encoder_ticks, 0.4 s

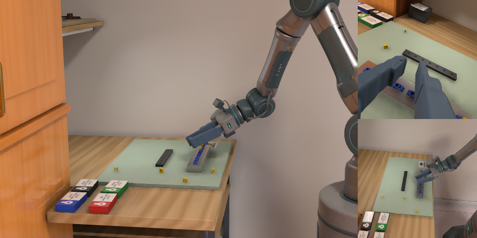R joints 25 27 127 108 51 28, 597 -59 82, 75 47 -47, 53 -85 0, 22. Torso joints 47. Base. Camera -192 1583 536, 44 -87 -21, -89 -45 -1
2329,2351,3497,3271,2626,2366,22,47,0,0,2048

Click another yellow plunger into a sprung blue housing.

2240,2466,3289,2957,2744,2494,22,47,0,0,2048
